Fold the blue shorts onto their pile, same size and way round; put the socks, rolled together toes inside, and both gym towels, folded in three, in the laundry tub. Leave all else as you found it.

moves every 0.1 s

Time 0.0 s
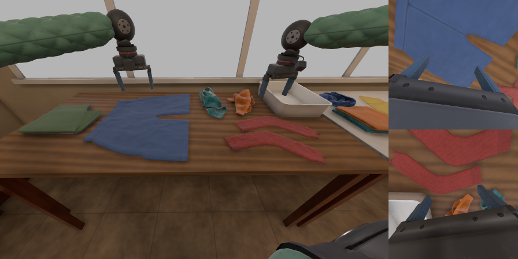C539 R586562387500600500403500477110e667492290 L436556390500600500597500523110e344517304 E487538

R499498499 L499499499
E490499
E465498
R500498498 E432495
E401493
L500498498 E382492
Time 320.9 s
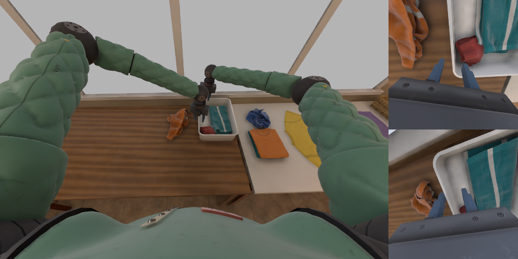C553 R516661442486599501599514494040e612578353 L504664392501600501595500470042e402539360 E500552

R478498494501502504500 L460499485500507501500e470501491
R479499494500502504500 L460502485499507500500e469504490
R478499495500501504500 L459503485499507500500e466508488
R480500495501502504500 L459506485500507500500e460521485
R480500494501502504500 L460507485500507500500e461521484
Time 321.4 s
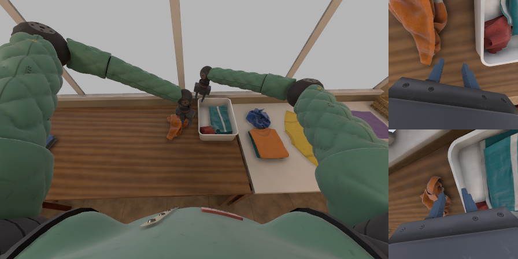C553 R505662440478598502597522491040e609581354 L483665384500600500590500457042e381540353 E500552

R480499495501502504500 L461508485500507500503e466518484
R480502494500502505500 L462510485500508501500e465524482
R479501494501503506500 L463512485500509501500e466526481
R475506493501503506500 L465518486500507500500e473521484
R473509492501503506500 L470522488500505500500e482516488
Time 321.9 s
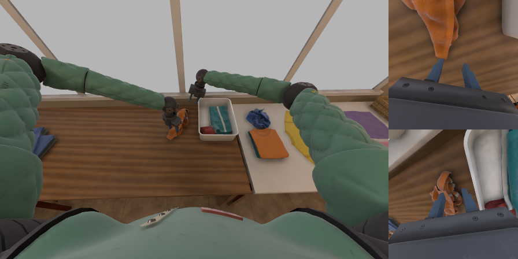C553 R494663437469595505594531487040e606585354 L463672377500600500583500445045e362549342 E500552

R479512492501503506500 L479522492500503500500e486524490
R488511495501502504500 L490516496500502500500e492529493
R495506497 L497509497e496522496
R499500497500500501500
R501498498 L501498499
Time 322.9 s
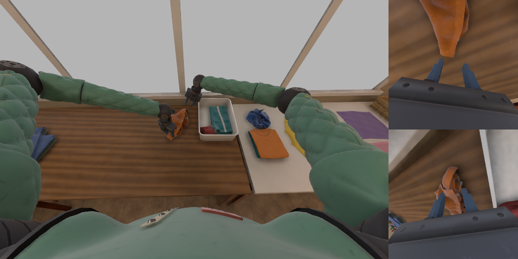C553 R487668435464593506592537484040e604590354 L457680375500600500581500442045e356558338 E500552

L502499499
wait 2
R501498499
R500499498501500500500 L501499499501500502500
R499500497502500501500 L502501500503500504500
R498502495503500501500 L503502500505501506497
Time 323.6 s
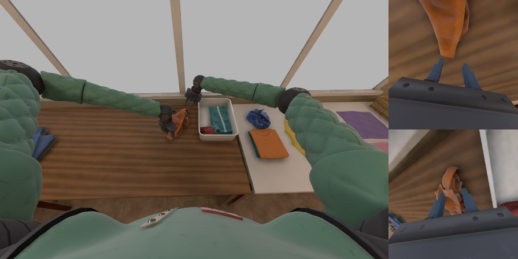C553 R487669435463593507591537484040e605590353 L458681375498600502581503442045e358558339 E500552

R498503494505500502500 L503503499506500508500
R497504493506500502500 L502504499507500509500
R497504493506500502500 L502504499507500510500
R495504494505499502500 L502504499507500510500
R495504493505499502500 L502504500507500509500
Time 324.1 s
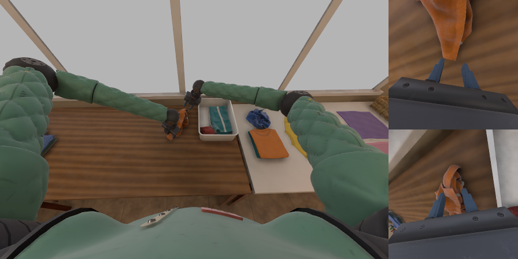C553 R484671432460590516590542489040e607593351 L458683375482597514579523443042e366558345 E500552

R495504493506500501500 L502504500507500509500e520512511
R496504493506500501500 L503504499507500510497e523513512
R495504493505500502500 L503504499507500510500e520515510
R496503493505500502500 L503503500507500510500e515522506
R496504492506499502500 L502503500507500510500
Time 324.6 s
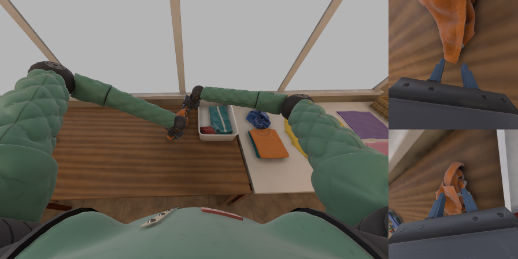C553 R481674429458587524589545493040e609596349 L459686376465590525573543447039e375565349 E500552

R495504493506499502500 L501503499507500510500e520516508
R496504494505500502500 L502502500507500508500
R497502495504500501500 L502503499505500506500
R499500496 L501500499503500504500
hold
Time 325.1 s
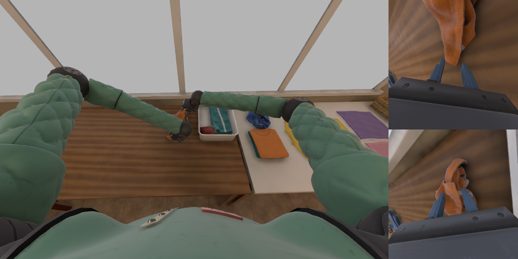C553 R479676427455584531588547498040e610599348 L460688376454582534567557452039e382569352 E500552

hold
hold
R499500499500499501500 L500501500
R498501500499498501500 L500503500500500500497
R498503500499497502500 L499506500
R497503500499496502500 L498507500
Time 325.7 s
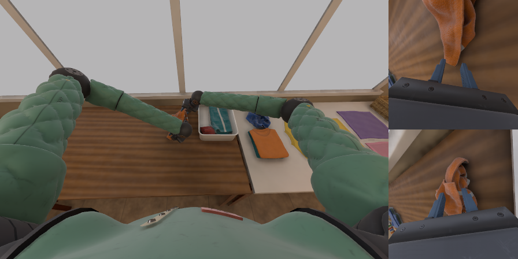C553 R479677427453584529587549499040e610599348 L459690376454582534567557452036e383570352 E500552

R497504499498495503500 L497508500
R495503499498495503500 L497507501e497514496
R496504499498495502500 L497506501e494518494
R495504499499496502500 L496504501e494516494
R494504499499498501500 L495504502e496510496
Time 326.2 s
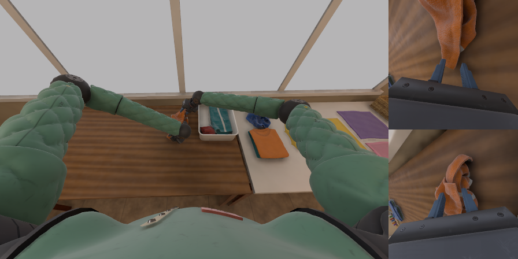C553 R477680427448582522585553505040e608601348 L458694377454582534567557452036e380576350 E500552

R493504500 L494502504e497506497
R494503500 L494501504e499502499
R496503500 L493500504
R497500500 L495499503
L496499502
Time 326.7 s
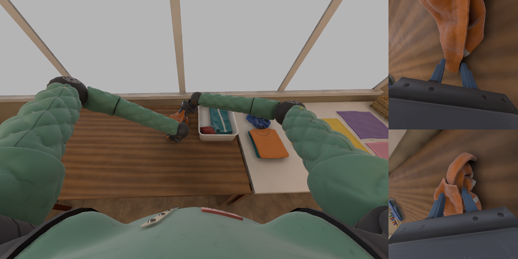C553 R474683428447582521585553505040e605603348 L454695380454582534567557452036e378576349 E500552

L498499501
R500499499
L500499500
hold
R500498499500500500493 L500499500500500500494
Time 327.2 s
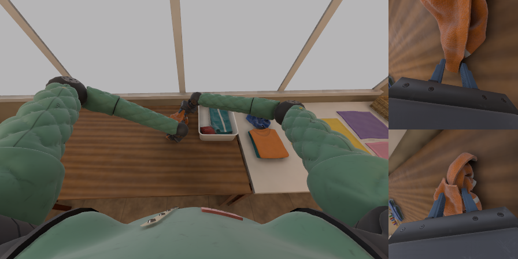C553 R473683428447582521585553505040e604603349 L454695380454582534567557452036e377576349 E500552

R501498499 L501500499
R503499499500500500487 L501501498501500501489
R503500498 L502501497
R503500498501500500495 L503500498500500500495
R503500499 L503500498
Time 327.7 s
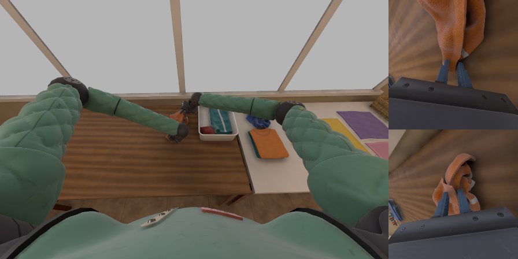C553 R475683428448582521585553506022e605603348 L454696380453582534567557452020e378577349 E500552

R503500499500500500494 L502500498500500500494
R503500499 L502500497
R503500499500500500495 L502500498500500500496
R503500499e494501502 L502501498
R503500499500500500497 L502501498500500500497
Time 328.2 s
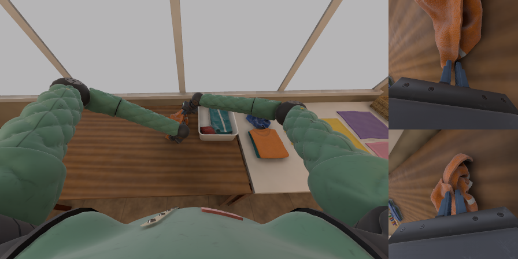C553 R476684428447582521585553505006e606603348 L455697379453582534567557452005e379578349 E500552

R503499499 L502500497
R503500498500500500495 L502500498500500500495
R503500499 L502500498
R503500499 L502501497
hold
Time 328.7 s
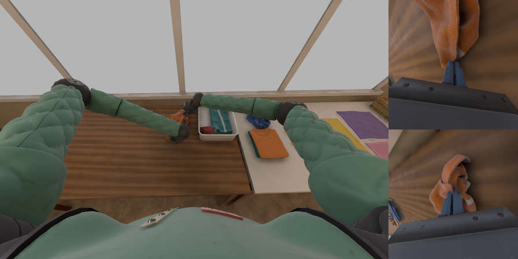C553 R477685428447582521585553505003e606603348 L456697379453582534567558452003e380579349 E500552

hold
hold
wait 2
R500496499499503500500 L500496499500499499500
R500493499497506500500 L500492499499498498500
R499489498495508499500 L498487499498497497500
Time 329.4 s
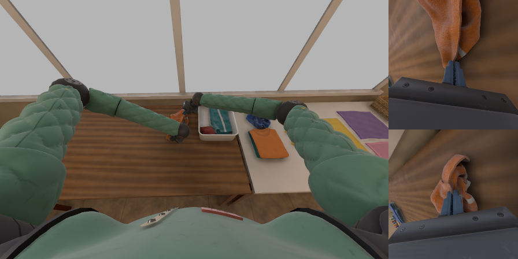C553 R477684428449583522585553499003e606602348 L456695378454583532568556453002e378578349 E500552

R499486498494510499500 L497483499498495497500
R498484498493512499500 L496479499499494497500e492490498
R498483498493512499500 L496478499498495497500
R499482498493512499500 L496477499498495498500
R500482498493512499500 L495477499498494498500
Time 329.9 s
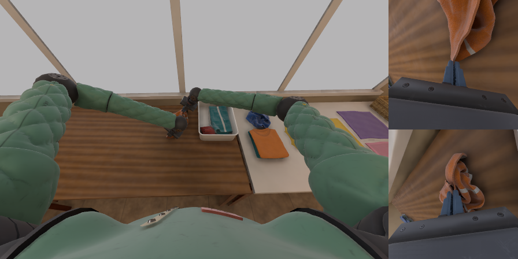C553 R476676428455587521583549474003e606598350 L454685378456586525576551458002e372572347 E500552

R499481498494512499500 L495476498498495497500
R499480497494511499500 L494474498498496496500
R499476496495510497500e491488508 L492469498498500496500e483482492
R500473495496508496500e491484509 L491468498497505496500e481479490
R500471493496507495500 L490466498497506495500e479478488
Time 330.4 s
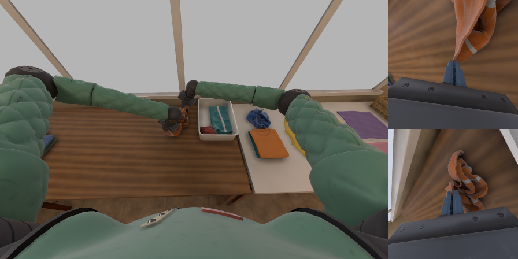C553 R476664426463591521579542455003e605592353 L450670378463590521579543456002e362564341 E500552

R501471492496507495500 L489466497497506495500
R501472492497506495500 L489466498497506496500
R501471491497506496500 L490466498497506496500
R502471490497506496500 L490466497497506496500
R502470489497507495500 L490465497497507495500e479482483
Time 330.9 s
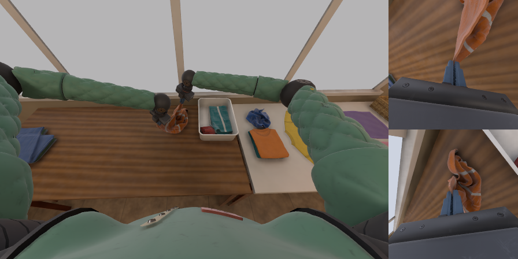C553 R476649422473594519576533444003e604583356 L444652377473594520576534445002e349553332 E500552

R502469489497507495500e491492505 L490465497497507496500e481481483
R502470487496508496500e493483506 L490466496496508497500e483484483
R504469485496509497500 L491466495496509497500e484487483
R504466485496509497500 L491465495496509496500e484484482
R504469482496508496500 L492466494496508497500e485488483
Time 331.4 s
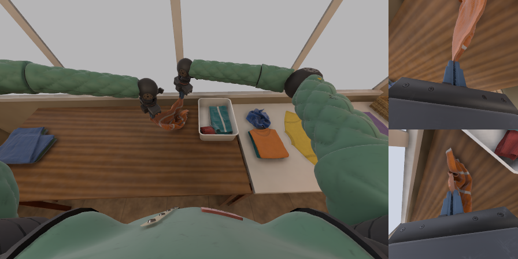C553 R477634415482597516569524431003e604572358 L438635375483597517569525432002e338543320 E500552

R504468481496508496500 L492466493496508497500e486489483
R504468479496509497500 L492467492496509497500e487490483
R503469479497509497500 L492466492497509497500e488489483
R504470478497508497500 L493467492497508497500
R504470477496508497500 L494469491496508497500
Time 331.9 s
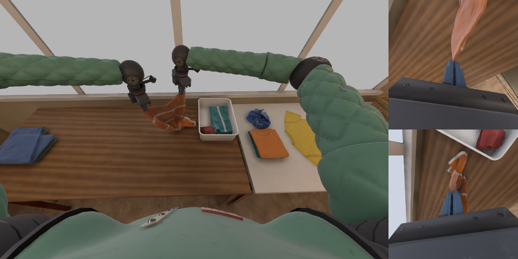C553 R479617405490599513558516420003e605563359 L434618372491599513559516421002e330536309 E500552

R504469477496509497500 L494469491496508498500
R503471476496508498500 L494469490497508498500
R503471476496508498500 L495470490497508499500
R503471475496508498500e497487502 L496471489497508499500e495492491
R503472474497508499500e497486501 L496472488497508499500e496491491
